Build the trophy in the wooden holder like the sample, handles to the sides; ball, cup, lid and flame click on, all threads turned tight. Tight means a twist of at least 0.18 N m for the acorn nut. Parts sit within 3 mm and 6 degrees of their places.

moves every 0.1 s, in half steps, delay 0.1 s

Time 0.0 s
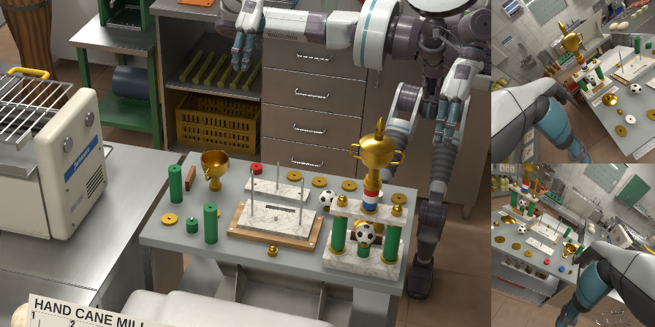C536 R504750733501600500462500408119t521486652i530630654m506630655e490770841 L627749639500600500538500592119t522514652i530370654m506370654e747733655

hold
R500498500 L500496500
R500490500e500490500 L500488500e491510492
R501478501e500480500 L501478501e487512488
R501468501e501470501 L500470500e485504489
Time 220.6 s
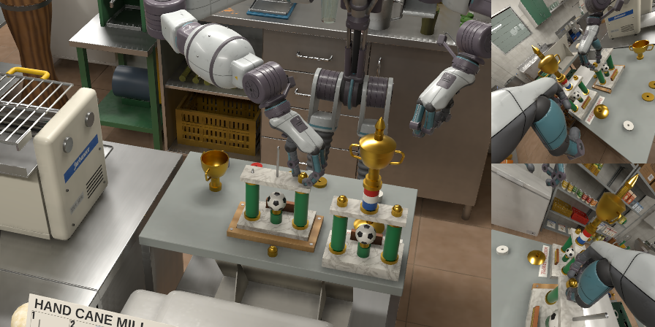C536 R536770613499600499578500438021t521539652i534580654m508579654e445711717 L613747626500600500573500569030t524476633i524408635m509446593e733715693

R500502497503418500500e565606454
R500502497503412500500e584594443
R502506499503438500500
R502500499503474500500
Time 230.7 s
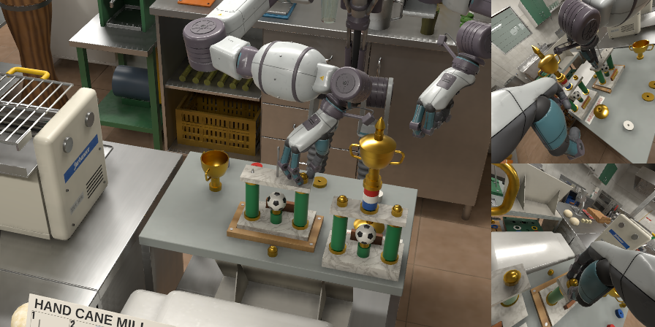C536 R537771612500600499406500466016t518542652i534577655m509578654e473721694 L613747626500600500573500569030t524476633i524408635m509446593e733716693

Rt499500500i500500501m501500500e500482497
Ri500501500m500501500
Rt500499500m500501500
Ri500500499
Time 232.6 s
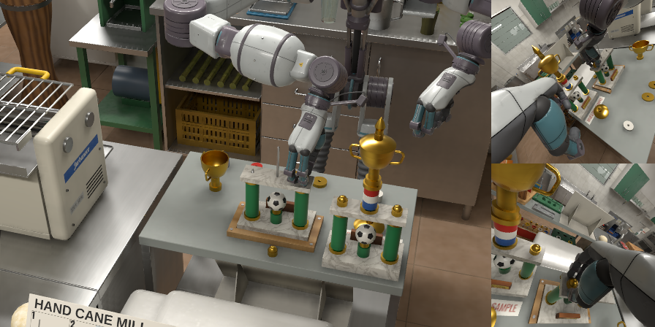C536 R537770613499600501452500412022t518538652i534581654m509580654e457708705 L613747626500600500573500569030t524476633i524408635m509446593e733715693

R497498500500408497500t500499500m500501500e446498555
R499500498499418496500m500501500
R499500498499426496500
R496502498500430497500e484500519
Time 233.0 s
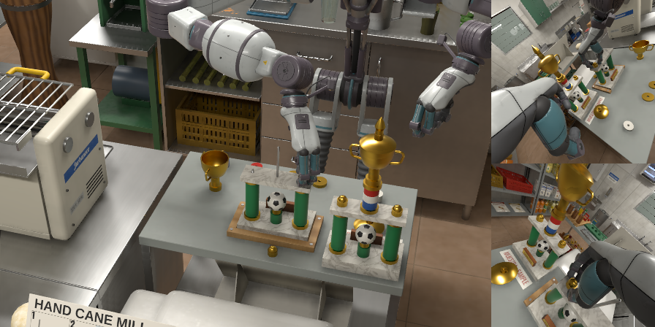C536 R537770613498600501520501402023t518538652i534581654m509581654e446708716 L613747626500600500573500569030t524476633i524408635m509446593e733716693

R496500498500442497500t501499500i500501500
R498500497500470497500t502498500
Rt503498500
Rt502498501m500501500
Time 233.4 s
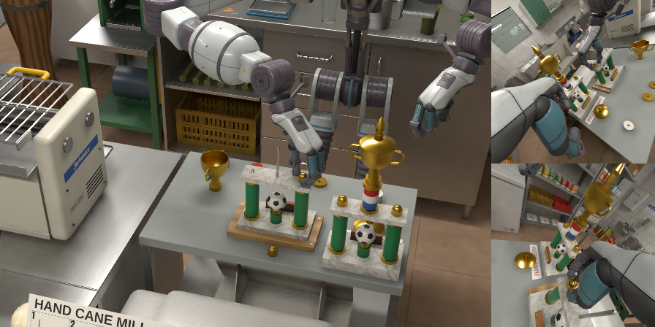C536 R536770612499600500556501417024t518537652i534581654m509580654e444708718 L613747626500600500573500569030t524476633i524408635m509446593e733716693

R500498500499500498500t502499501
hold
hold
R500502500
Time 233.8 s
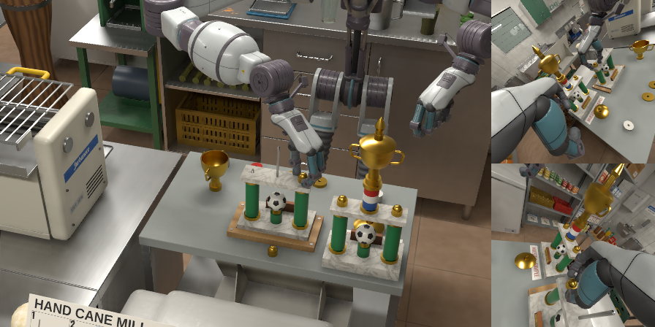C536 R536770612500600500556500417026t521535653i534581654m509581654e443708718 L613747626500600500573500569030t524476633i524408635m509446593e733716693

hold
R500502503
hold
hold
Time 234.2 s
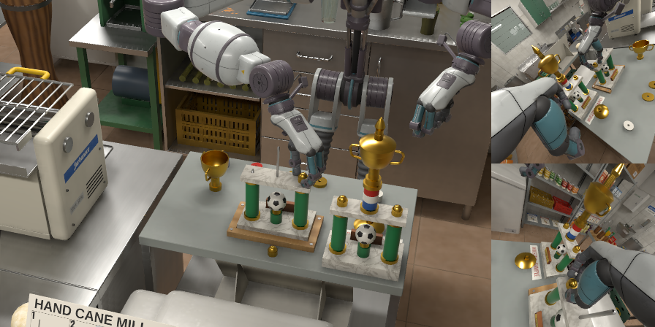C536 R536770613500600500556500417026t521535653i534581654m509581654e443708718 L613747626500600500573500569030t524476633i524408635m509446593e733716693

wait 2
Rt500503500i499498500m500498500
Rt500505500i499496500m500496500
Rt500505500
Rt500505500i500496500m500496500
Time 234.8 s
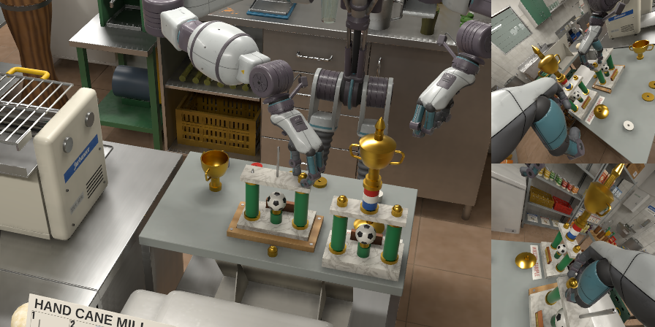C536 R536770613500600500556500417022t521537653i534580654m509579654e443708718 L613747626500600500573500569030t524476633i524408635m509446593e733716693

Rt500499500i500501500m500501500
Rt501512496i499495498m500495498
Rt503528489i498487495m499487494
Rt505541482i497480493m499480491
R500500500t505539482i497480493
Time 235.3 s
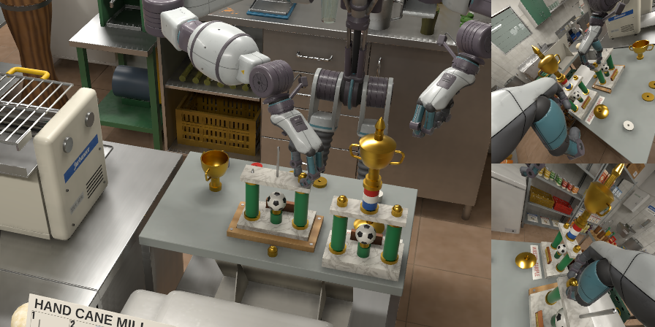C536 R536770613500600500556500417015t521542652i533578654m509577654e443709718 L613747626500600500573500569030t524476633i524408635m509446593e733716693

hold
Rm498481491
hold
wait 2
R500500497501508502500
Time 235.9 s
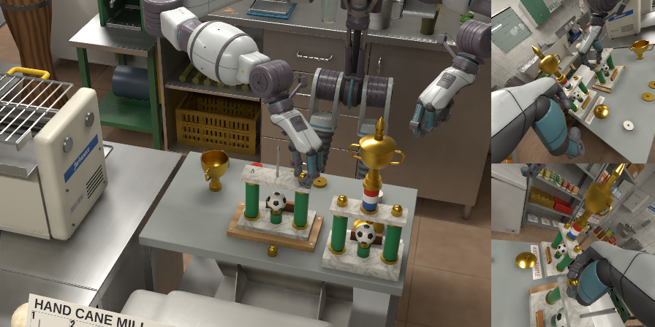C536 R536770613500600499556500417013t520543652i533576654m508577654e443709719 L613747626500600500573500569030t524476633i524408635m509446593e733716693

R500500497501524502500
R500500497500540500500
R502500499500546500500e505492494
R500500500500548500500
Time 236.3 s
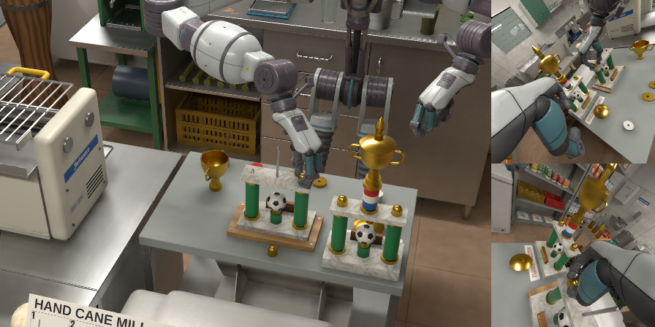C536 R536771613500600500543500410013t519543652i533575654m508577654e443708718 L613747626500600500573500569030t524476633i524408635m509446593e733716693

R500500500500548500500
R500500500498548501500t510538482m500480490
R500500500498548501500e520498476
R502500499500550500500
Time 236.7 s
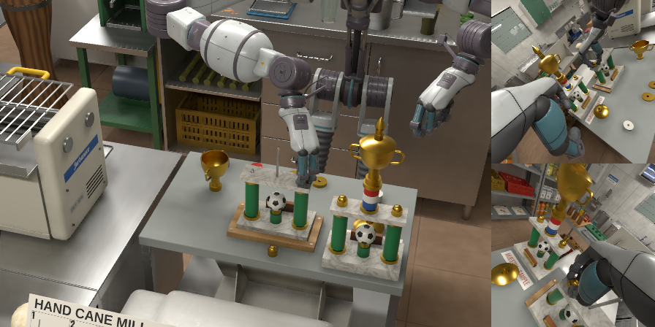C536 R537771613500600500509500400013t518543652i534575653m508578654e446708716 L613747626500600500573500569030t524476633i524408635m509446593e733715693

R500500500501550502500
R500500500501542502500
hold
R498500501500508500500
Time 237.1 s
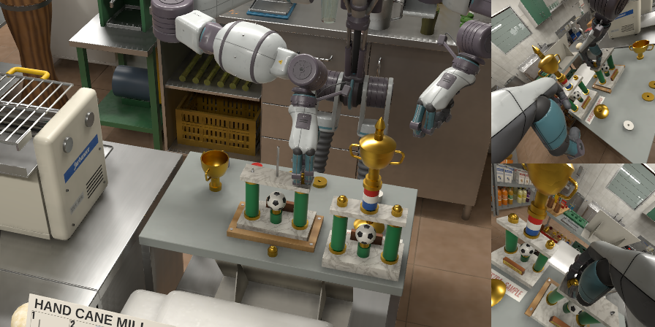C536 R537771613500600500476500403013t517543652i534575653m509578654e450709710 L614747626500600500573500569030t524476633i524408635m509446593e733716693

Rt514538483m499478490
hold
Rt509524491i498490496m499486494
Rt501504499i499498499m499497499
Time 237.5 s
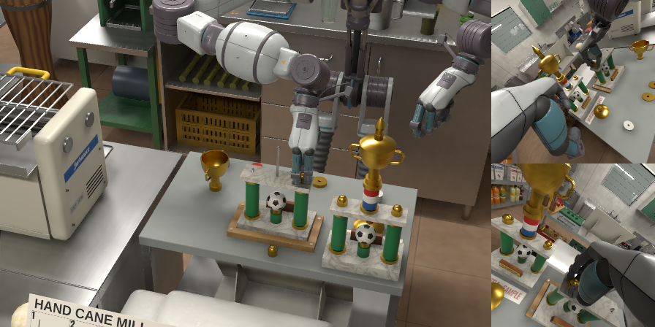C536 R537771613500600499473499404013t517543652i534575653m510579654e451709710 L613747626500600500573500569030t524476633i524408635m509446593e733716693

R498498501t499500500i500501500m499500500
Rt499500500m500501500
Rt500500499i499501500
Rm500501500
Rt501498500i499503500m500503500
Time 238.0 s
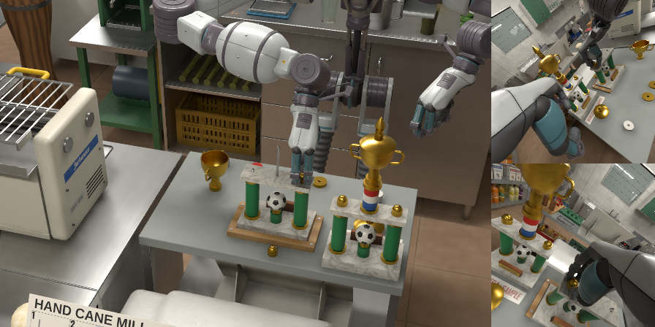C536 R537770613500600500472500404018t516541652i534578654m509581654e451709710 L613747626500600500573500569030t524476633i524408635m509446593e733716693

Rt501497500
Rm500501500
R500500500t500499500m500499500
R500498500501484502500m500498500e493490507
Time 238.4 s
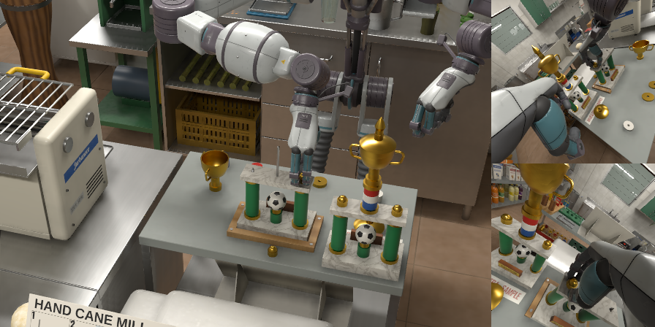C536 R537770613500600500472500404024t516538652i534580654m509583654e451709710 L613747626500600500573500569030t524476633i524408635m509446593e733716693

R499498498501450502500m500498500
R497498500502422499500e461482542
R494502502502418499500t502497501e465478537
R494498499499426498500t503497501
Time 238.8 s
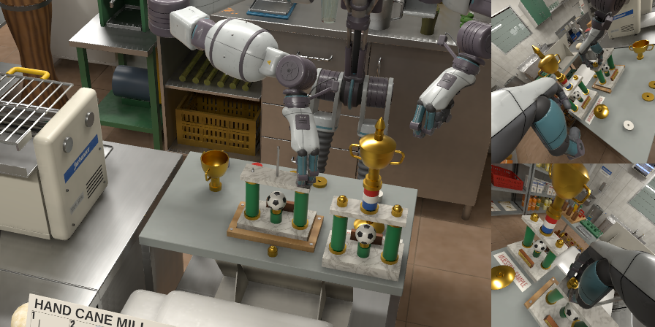C536 R537770613499600501512501401023t516538652i534580654m509581654e447706714 L613747626500600500573500569030t524476633i524408635m509446593e733715693

R499502498500432497500
R500500497500442497500t502499500e493500510
R500498497500466497500
Ri500500501
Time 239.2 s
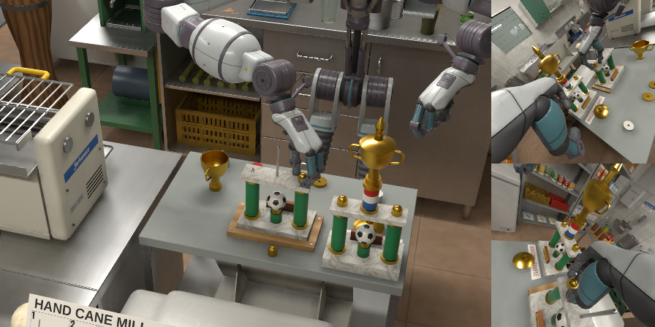C536 R536770613499600500554500416025t519535653i534580654m509581654e444705718 L613747626500600500573500569030t524476633i524408635m509446593e733716693

Rt501500501
Ri500501500
Rt501500500
hold
R500500500
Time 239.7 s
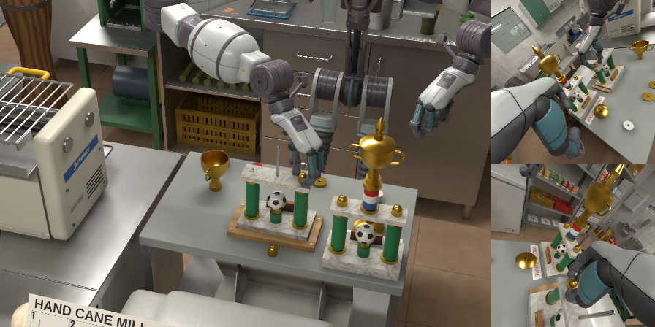C536 R536770613500600500556500417026t521535653i534581654m509581654e444705718 L613747626500600500573500569030t524476633i524408635m509446593e733715693

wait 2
Rt501502500i500499500m500498500
Rt501504500i500496500m500495500
Rm500495500
Rt500504500i500496500m500495500
Rt500499500i500496500m500500499
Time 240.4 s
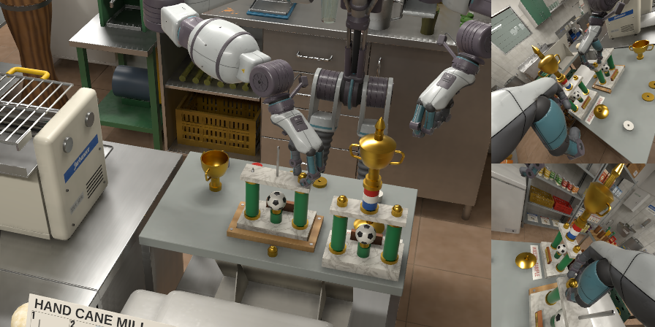C536 R536770613500600500556500417019t521538653i534578654m509577655e444705718 L613747626500600500573500569030t524476633i524408635m509446593e733715693

Rt501510497i499496499m500495497
Rt503526491i498489496m499487494
Rt504535486i497485494m499482492
Rt503529489i498487495m499485494
R500500500t504533487i498485495m499484493
Rt505536484i498483494m499481492
Rt505539482i497482493m499480491
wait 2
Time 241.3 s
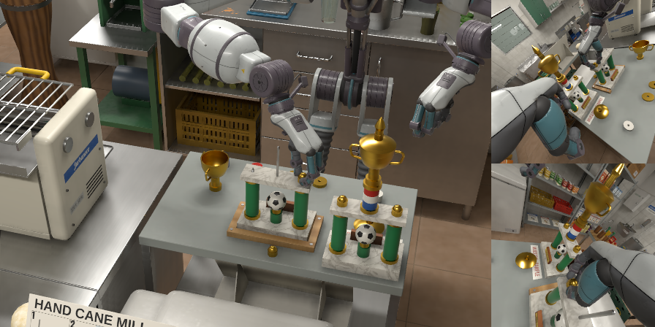C536 R536770613500600500556500417014t521541652i534575654m509576654e443705718 L613747626500600500573500569030t524476633i524408635m509446593e733715693

R500500500500506500500
R500500500500522500500
R502500499500538500500
R502500499500546500500
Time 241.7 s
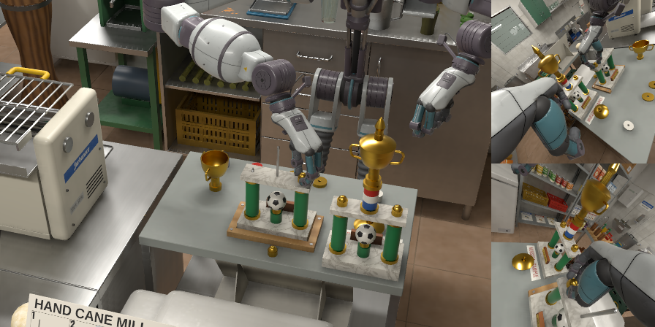C536 R536770613500600500547500412014t520541652i534575654m509577654e443705718 L613747626500600500573500569030t524476633i524408635m509446593e733715693

R499500498500548500500
R499500498500548500500t509538483i497485494m498477489e511494485
R499500498498548501500
R497502500500548503500
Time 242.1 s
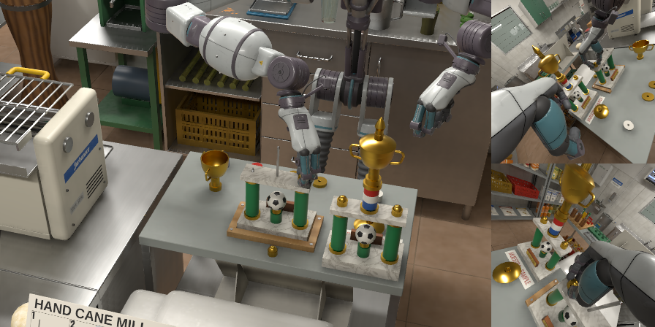C536 R537770613500600500518500402014t518542652i534573653m510579655e445704716 L614747626500600500573500569030t524476633i524408635m509446593e733716693

R497502500501548502500t512537483m497475488
R500502500500548500500e528498473
R497500500500542500500
R497500500500526500500t516536484
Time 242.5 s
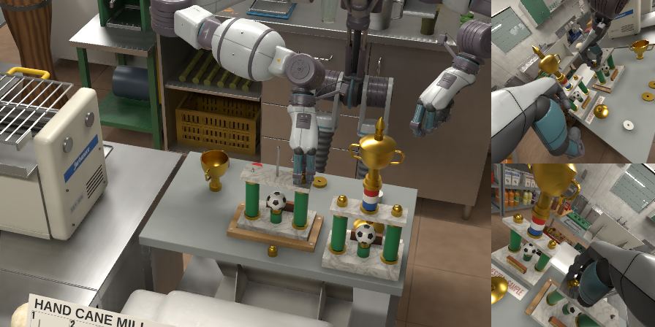C536 R537770613500600499480499402010t514544651i534571653m508578655e449705711 L614747626500600500573500569030t524476633i524408635m509446593e733716693

hold
hold
hold
Rt512524491i497492497m500484493
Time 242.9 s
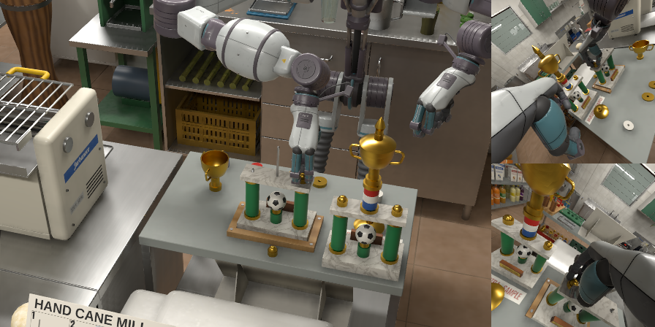C536 R537770613500600499473499404010t514544651i534571653m507578655e451705710 L613747626500600500573500569030t524476633i524408635m509446593e733715693

Rt503506499i499498500m500496499
R496500501t500499500i500501500m500501500
hold
Ri500501499
Rt501500500m500500499
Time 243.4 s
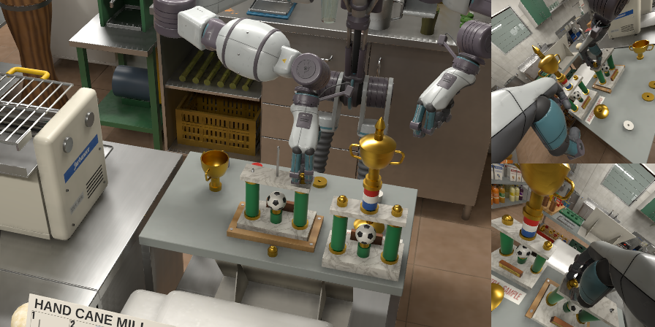C536 R537770613500600499473499404015t513542651i535574653m507580655e451704709 L614747626500600500573500569030t524476633i524408635m509446593e733715693

Rt501497500i500503500m500503500
Rt501497500i500503500m500504500
Rt501497499i499503500m500503500
Rt500499500m499500500
